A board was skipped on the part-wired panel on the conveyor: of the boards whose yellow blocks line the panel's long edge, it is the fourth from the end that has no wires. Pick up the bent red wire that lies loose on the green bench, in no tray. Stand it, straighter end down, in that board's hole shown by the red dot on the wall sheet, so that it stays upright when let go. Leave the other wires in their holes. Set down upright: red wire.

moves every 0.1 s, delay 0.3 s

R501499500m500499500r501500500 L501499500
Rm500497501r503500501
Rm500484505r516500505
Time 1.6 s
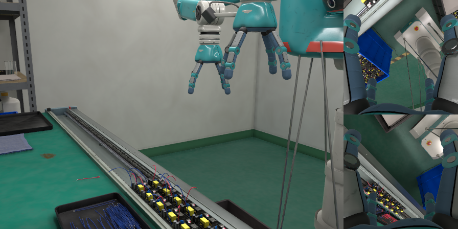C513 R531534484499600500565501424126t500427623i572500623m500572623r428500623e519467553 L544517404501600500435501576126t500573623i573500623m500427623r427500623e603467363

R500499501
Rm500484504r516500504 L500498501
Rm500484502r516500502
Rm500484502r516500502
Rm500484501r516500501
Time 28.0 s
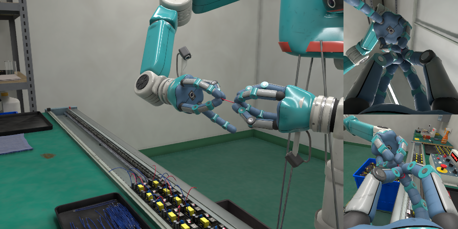C513 R525528400563498423440562450000t500496622i511500623m500505620r403500607e507475487 L536531393417496555459571442012t500511623i503500621m500485623r496500622e652523368

Lt500504500i503500500r497500500
Lt500504500
Lt500502500i503500500r497500500
Li503500501
Li504500501r497500500
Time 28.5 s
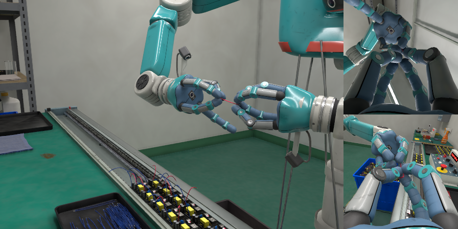C513 R525528400563498423440562450000t500496622i510500623m500504620r403500607e507475487 L536531393417496555459571443018t500516623i507500621m500485623r492500622e652523368

Li504500501r497500500
Li504500501r496500501
Li504500501r496500501
Li504500501r495500501
Li504500501r496500501
L501499500
L509499495
L518500489
R497501502505504500500 L527500483500499500500
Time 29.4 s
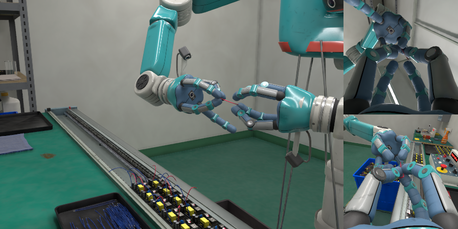C513 R525528400563498423440562450000t500496622i510500623m500504620r403500607e507475487 L536531393417496555459571442018t500517623i515500623m500485623r484500623e652523368

R493503503511508499500 L533500479501498499500e533504495
R488505505516513499500 L536499478502496499500e538504496
R486507506520516500500 L536499478502494499500e539502497
R484508507523517500500 L536500477502494498500e539500498
R484508507523518499500 L535500478503493498500e538498501
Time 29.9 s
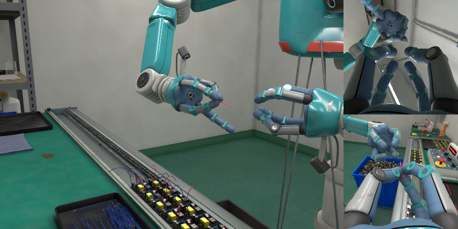C513 R523529400557506418437568462000t500496622i510500623m500504620r403500607e505471491 L549531385415497553461572442018t500517623i517500623m500485623r483500623e667524364

R484509506523518499500 L529499482503494498500e531498502
R484509506523517500500 L521499487502496499500e522498502
R484509506523517500500 L511500493e511499502
R483508505523518500500
R483508505522518499500
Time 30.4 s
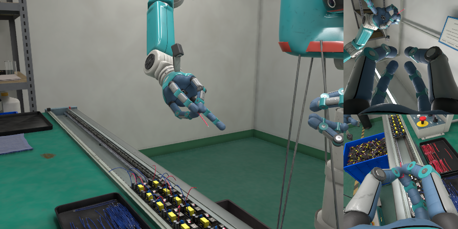C513 R513535403529542414435574514000t500496622i510500623m500504620r403500607e502458497 L566531373410498543471576442018t500517623i517500623m500485623r483500623e685524364

R483508505522517499500
R483508504523517500500
R483509504523518500500 L501498500
R483509504523518500500
R482509504523517500500
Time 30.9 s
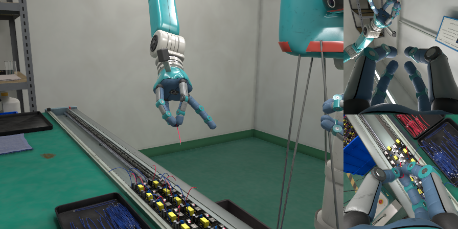C513 R504541406507571430447562558000t500496622i510500623m500504620r403500607e502453495 L567532372409498542471576442018t500517623i517500623m500485623r483500623e686523364

R482508504523517500500
R483509504522517500500
R487507503518515500500
R491504502514511500500
R495501502508506500500
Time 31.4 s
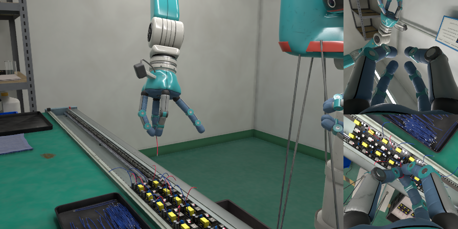C513 R494548410490595471476526594000t500496622i510500623m500504620r403500607e507450477 L567532372409498542471576442018t500517623i517500623m500485623r483500623e686523364

hold
R500499501
hold
R501500500
R504507496500500498500
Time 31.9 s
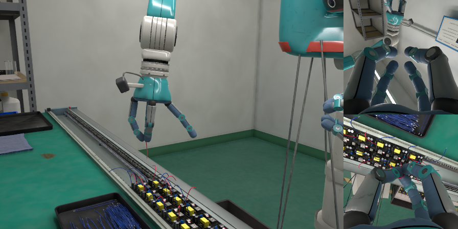C513 R490550411489599490489509599000t500496622i510500623m500504620r403500607e509452471 L567532372409498542471576442018t500517623i517500623m500485623r483500623e686523364

R506517491500500496500
R507526490500500496500
R507531492501500496500
R505530496
R504527500
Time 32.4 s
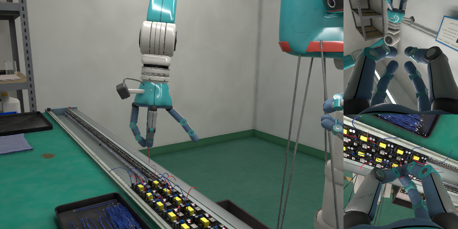C513 R492555408492599490490509599000t500496622i510500623m500504620r403500607e511460468 L567532372409498542471576442018t500517623i517500623m500485623r483500623e686523364

R502519501
R501512501
hold
R501500501
hold
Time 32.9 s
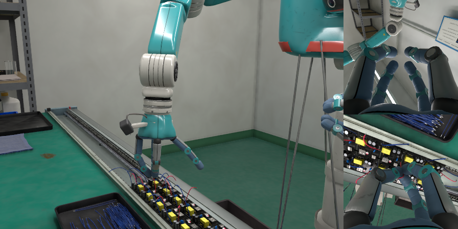C513 R494570407495599491490509599000t500496622i510500623m500504620r403500607e516472465 L567532372409498542471576442018t500517623i517500623m500485623r483500623e686523364

hold
hold
R500499500
R499499500
R499501500
R498502500
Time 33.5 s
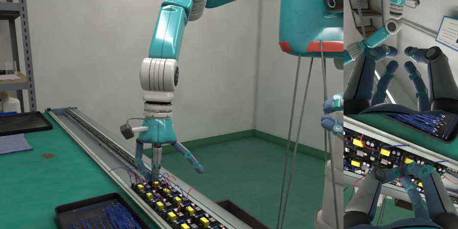C513 R494571407495599491490509599000t500496622i510500623m500504620r403500607e516473465 L567532372409498542471576442018t500517623i517500623m500485623r483500623e686523364

R499502500
hold
R501500501
hold
hold
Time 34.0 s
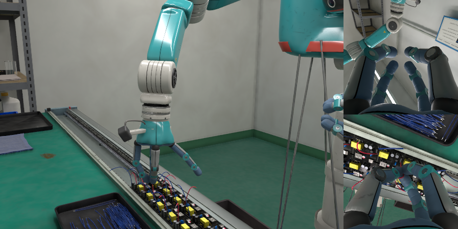C513 R493572407495599491490509599000t500496622i510500623m500504620r403500607e517474465 L567532372409498542471576442018t500517623i517500623m500485623r483500623e686523364

hold
hold
hold
hold
hold
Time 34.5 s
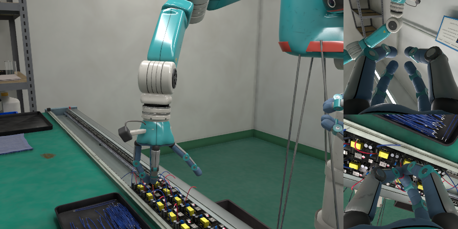C513 R493572407495599491490509599000t500496622i510500623m500504620r403500607e517474465 L567532372409498542471576442018t500517623i517500623m500485623r483500623e686523364

R501500500
hold
R501501500
hold
R500500501
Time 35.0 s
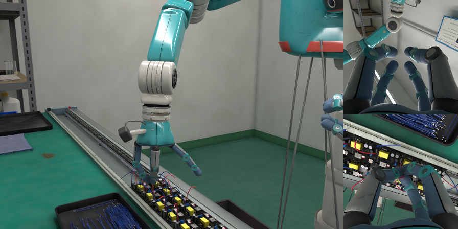C513 R493572407495599491490509599000t500496622i510500623m500504620r403500607e517475465 L567532372409498542471576442018t500517623i517500623m500485623r483500623e686523364

hold
hold
R500500502500499500500
R500500504
R500501505500499500500
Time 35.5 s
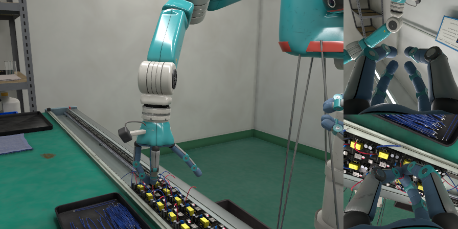C513 R493572407495599491490509599000t500496622i510500623m500504620r403500607e517475465 L567532372409498542471576442018t500517623i517500623m500485623r483500623e686523364

R499501505500499500500
R499501504500498500500
R500500504
R500499503
R500498502
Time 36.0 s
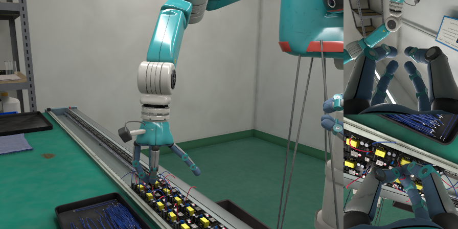C513 R492573409495599491488509599000t500496622i510500623m500504620r403500607e516474466 L567532372409498542471576442018t500517623i517500623m500485623r483500623e686523364

Rt500502498i499500500m500498500
Rt500503498
Rt500504497i499500500
Ri497500500m500497499
Rt500502499i497500499m500496498
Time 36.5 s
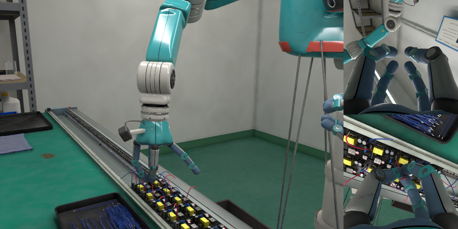C513 R492572409495599491487509599000t500497621i511500623m500504621r403500607e515474467 L567532372409498542471576442018t500517623i517500623m500485623r483500623e686523364

R500499500t500501500i496500499m500495498
R501500500
R501500500
hold
hold
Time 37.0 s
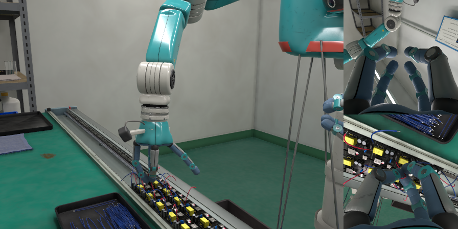C513 R492573409495599491487509599000t500497621i511500624m500503621r403500607e515474467 L567532372409498542471576442018t500517623i517500623m500485623r483500623e686523364

hold
hold
R500496500
R501494499
R501494498
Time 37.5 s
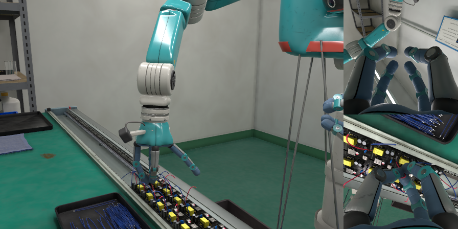C513 R492573409495599491487509599000t500497621i511500624m500503621r403500607e516474467 L567532372409498542471576442018t500517623i517500623m500485623r483500623e686523364

R501495496
hold
R501498499
hold
hold
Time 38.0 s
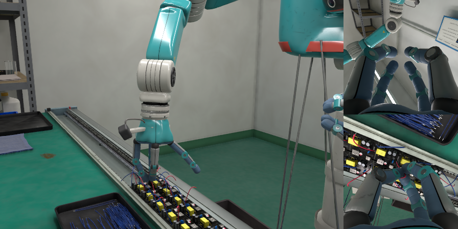C513 R492571408495599491487509599000t500497621i511500624m500503621r403500607e515473466 L567532372409498542471576442018t500517623i517500623m500485623r483500623e686523364

R498500502
R497501503
hold
R499499501
hold
hold
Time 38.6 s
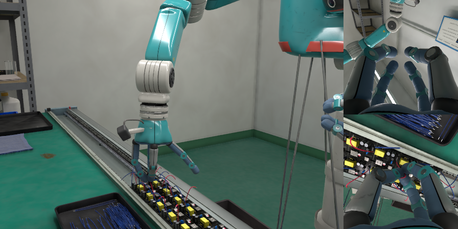C513 R491572408495599491487509599000t500497621i511500624m500503621r403500607e516474466 L567532372409498542471576442018t500517623i517500623m500485623r483500623e686523364

hold
hold
hold
R502499500
R502500501
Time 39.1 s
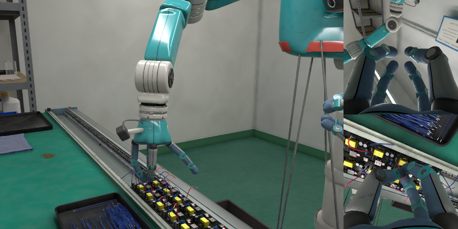C513 R491572408495599491487509599000t500497621i511500624m500503621r403500607e516474466 L567532372409498542471576442018t500517623i517500623m500485623r483500623e686523364

R501501501
hold
hold
hold
hold
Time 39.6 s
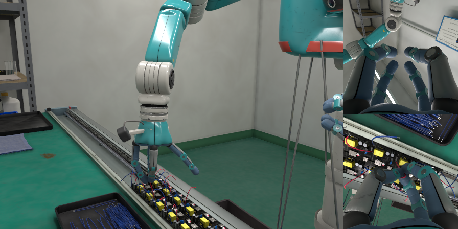C513 R492573409495599491487509599000t500497621i511500624m500503621r403500607e516475466 L567532372409498542471576442018t500517623i517500623m500485623r483500623e686523364

hold
hold
R501499501
hold
R501500501
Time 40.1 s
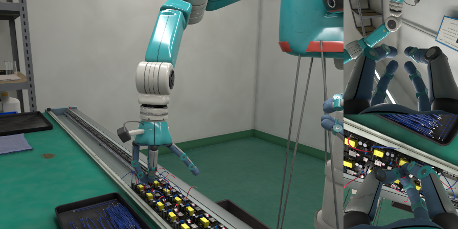C513 R492573409495599491487509599000t500497621i511500624m500503621r403500607e516475466 L567532372409498542471576442018t500517623i517500623m500485623r483500623e686523364

R501501501
hold
hold
hold
hold
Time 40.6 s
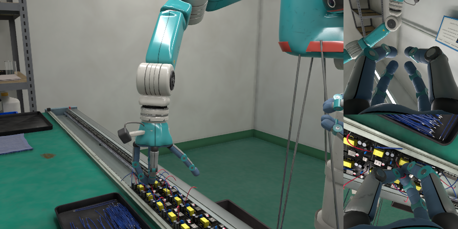C513 R492573409495599491487509599000t500497621i511500624m500503621r403500607e516475466 L567532372409498542471576442018t500517623i517500623m500485623r483500623e686523364

R500499500
R501500501
R501501501
R501501501
hold
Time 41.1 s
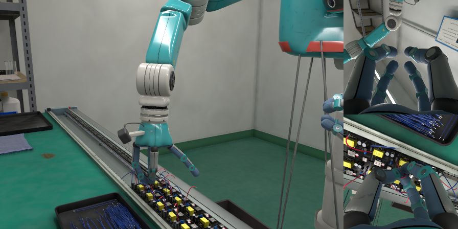C513 R492574409495599491487509599000t500497621i511500624m500503621r403500607e516475466 L567532372409498542471576442018t500517623i517500623m500485623r483500623e686523364

R501499501
R501499501
hold
hold
hold
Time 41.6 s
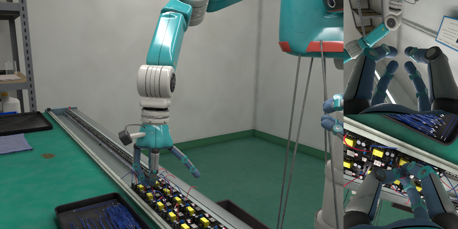C513 R492574409495599491487509599000t500497621i511500624m500503621r403500607e516476466 L567532372409498542471576442018t500517623i517500623m500485623r483500623e686523364

hold
hold
hold
hold
hold
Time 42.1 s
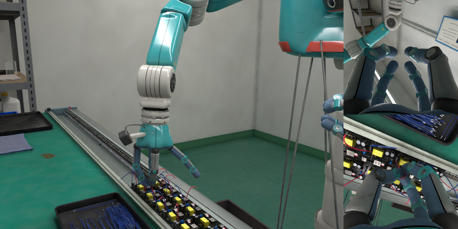C513 R492574409495599491487509599000t500497621i511500624m500503621r403500607e516476466 L567532372409498542471576442018t500517623i517500623m500485623r483500623e686523364

hold
R501499501
R501500501
hold
R501500501
R501500501
R501500501
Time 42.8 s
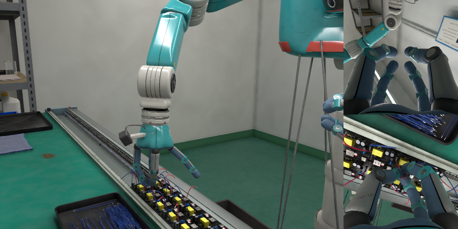C513 R492575409495599491487509599000t500497621i511500624m500503621r403500607e516476466 L567532372409498542471576442018t500517623i517500623m500485623r483500623e686523364

hold
hold
hold
hold
hold
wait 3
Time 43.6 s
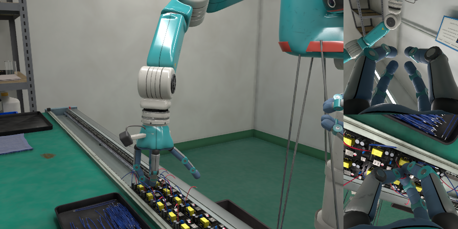C513 R492575409495599491487509599000t500497621i511500624m500503621r403500607e516476466 L567532372409498542471576442018t500517623i517500623m500485623r483500623e686523364

hold
R502499501500504500500
R503499501500508500500
R503498501500506500500
hold
R500498500
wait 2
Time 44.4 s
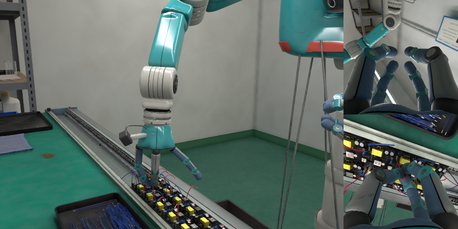C513 R493575410494599491495509599000t500497621i511500624m500503621r403500607e516475466 L567532372409498542471576442018t500517623i517500623m500485623r483500623e686523364

hold
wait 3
Rt500496502i503500500m500505502
Rt500497500m500502500
Rt500497500m500503500
Rt500497500i503500500m500503500
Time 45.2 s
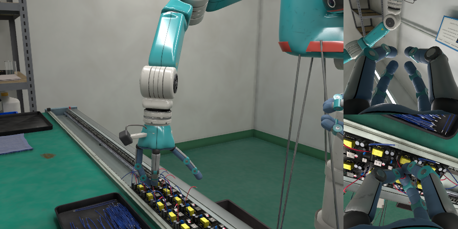C513 R493575410494599491495509599000t500497621i511500624m500503621r403500607e516475466 L567532372409498542471576442018t500517623i517500623m500485623r483500623e686523364

Rt500497500i502500500
Rt500497500i500500499
Rt500496500i499500499m500503500
Rt500495501
Rt500495501
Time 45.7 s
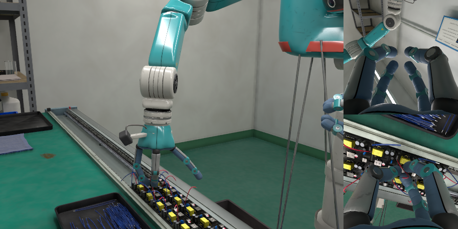C513 R493575410494599491495509599002t500492622i515500624m500507622r403500607e516475466 L567532372409498542471576442018t500517623i517500623m500485623r483500623e686523364

Rt500494501m500503500
Rt500496501m500503501
Rm500504501
R500498501m500504501
R500495501m500504501
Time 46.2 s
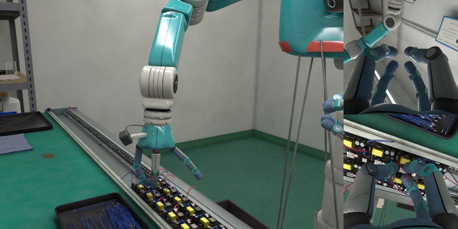C513 R493575410494599491495509599013t500484623i514500623m500511622r403500607e516475466 L567532372409498542471576442018t500517623i517500623m500485623r483500623e686523364

R500490501m500504501
R499485502
R499480502
R500473502500499500500
R500466501500497500500
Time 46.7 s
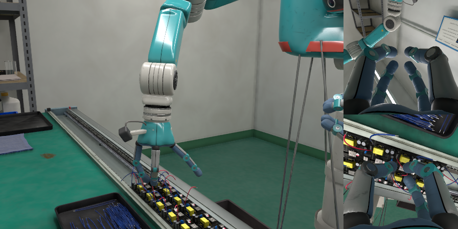C513 R493571410494599491495509599019t500484623i514500623m500516623r403500607e514472467 L567532372409498542471576442018t500517623i517500623m500485623r483500623e686523364

R500461501500496500500e491467506
R500459501500497500500
R500465501500497500500
R500474501
R501485500
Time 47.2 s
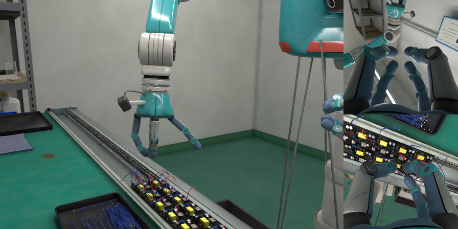C513 R493554410494599490490509599020t500484623i514500623m500517623r403500607e510456471 L567532372409498542471576442018t500517623i517500623m500485623r483500623e686524364

hold
hold
R500499501
Rt500497499i503500500m500503500
hold
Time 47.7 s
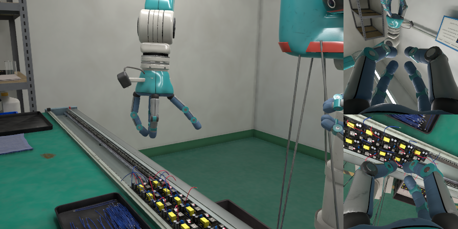C513 R493547410495599490488509599020t500484623i514500623m500517623r403500607e509451472 L567532372409498542471576442018t500517623i517500623m500485623r483500623e686524364

Rt500497499
Rt500496500i503500500m500502500
Rt500495500m500502500
Rt500495500i503500500m500502500
Rt500495500m500502499
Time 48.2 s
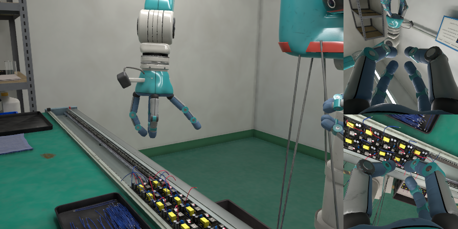C513 R493547410495599490488509599026t500480622i517500623m500519623r403500607e508451472 L567532372409498542471576442018t500517623i517500623m500485623r483500623e686524364

Rt500494501i502500500m500502500
Rt500493501i502500500m500502500
Rt500493501i502500500m500503500
Rt500494500i502500500
Rt500494500i502500500m500503500
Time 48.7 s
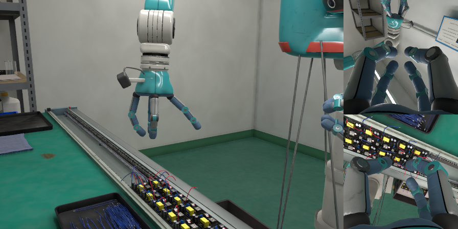C513 R493547410495599490488509599037t500471623i520500623m500522623r403500607e508452472 L567532372409498542471576442018t500517623i517500623m500485623r483500623e686524364

Ri502500500m500503500
Rt500498500i502500500m500503500
Ri502500500m500504500
Ri502500499m500504500
Ri502500499m500504500
Ri502500499m500504500
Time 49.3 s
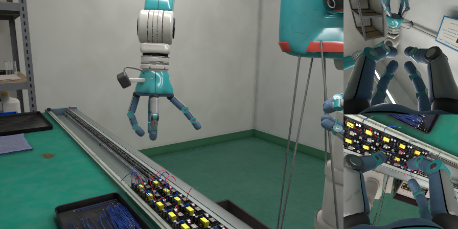C513 R493547410495599490488509599049t500464623i522500623m500526623r403500607e508452472 L567532372409498542471576442018t500517623i517500623m500485623r483500623e686524364

Ri503500500m500504500
Ri504500500m500504500
Ri504500501m500505501
Ri504500500m500504500
Ri504500500
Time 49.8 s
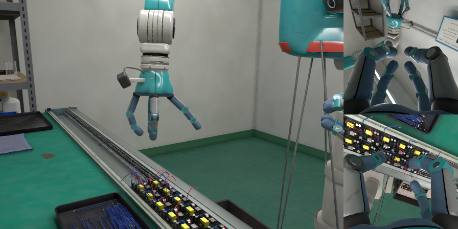C513 R493547410495599490488509599054t500464623i525500622m500531623r403500607e508452472 L567532372409498542471576442018t500517623i517500623m500485623r483500623e686524364

Ri504500500
Ri505500500m500501500
Ri505500500
Ri505500500
hold
